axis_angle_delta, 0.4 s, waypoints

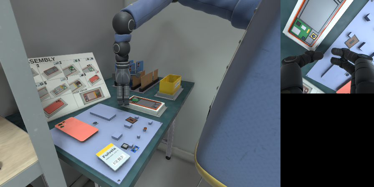R 584 8 49, -2 2 -100, -75 66 3, 20, tips 0 -22 159, 15 20 160, -15 21 160. Camera 96 413 366, 63 -67 -39, -73 -68 1

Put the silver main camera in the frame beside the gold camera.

position: 0.3 9.1 0.0; rotation: 0.01 -0.01 1.00 28.1; thumb: 0.0 0.0 0.0; index: 0.0 0.0 0.0; middle: 0.0 0.0 0.0
